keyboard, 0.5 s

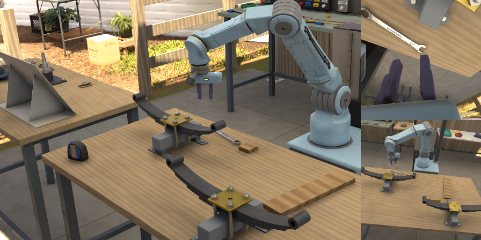R 32 658 1868, -1 100 -1, -98 0 21, 30. Camera 824, -3 37 93, 100 7 0

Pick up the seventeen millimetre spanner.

> d36 f46 w17 q33
